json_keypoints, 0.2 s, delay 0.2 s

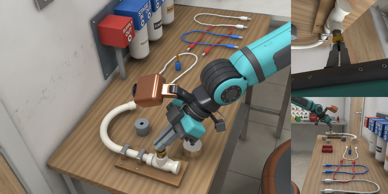R 452 480 111, 46 56 -69, -77 63 0, 6. Camera 104 885 755, 50 -55 -67, -80 -59 -11
{"arm": {"points": [396.8, 413.3, 193.5, 461.8, 472.2, 110.7, 441.8, 488.7, 110.7]}}

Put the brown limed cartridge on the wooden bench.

{"arm": {"points": [401.8, 396.9, 227.4, 466.9, 456.3, 145.2, 451.8, 469.4, 145.2]}}
